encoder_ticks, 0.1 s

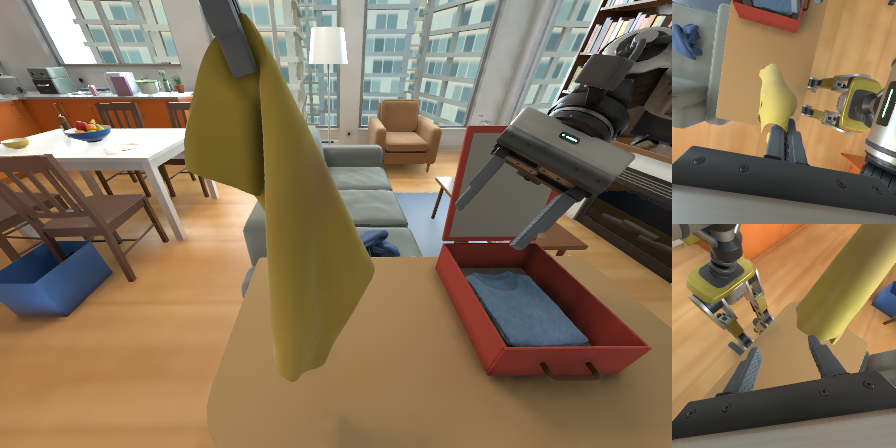R joints 125 59 -113 96 -28 89 -107, 375 -189 381, -32 63 -71, 66 69 31, 65. L joints 125 26 -73 77 126 -112 159, 382 81 542, -1 -26 -97, -100 0 1, 3. Torso joints 431. Base. Head 0 34. Camera 129 0 543, 83 0 -56, 0 -100 0
3469,2714,763,3141,1732,3055,834,65,3469,2342,1221,2925,3480,772,3861,3,431,0,0,2048,2049,2439

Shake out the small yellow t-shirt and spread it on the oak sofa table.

3453,2743,761,3141,1778,3032,864,65,3469,2342,1221,2925,3480,772,3861,0,431,0,0,2048,2049,2439
